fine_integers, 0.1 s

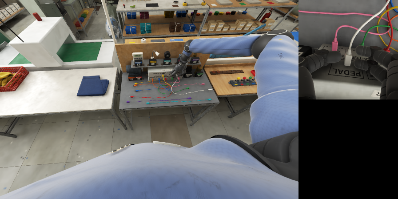R 887 -359 84, 12 2 -99, -11 99 0, 25, tips 0 -24 159, 15 23 160, -15 23 160. Base. Camera 127 -12 879, 52 -3 -85, -6 -100 0
88725,-35895,8415,-1683,30161,174,2504,0,-2448,15878,1517,2279,16039,-1517,2333,16037,0,0,0

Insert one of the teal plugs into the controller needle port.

88701,-35883,8502,-1684,30163,171,2593,0,-2612,15889,1517,2471,16043,-1517,2476,16037,-5,-2,0
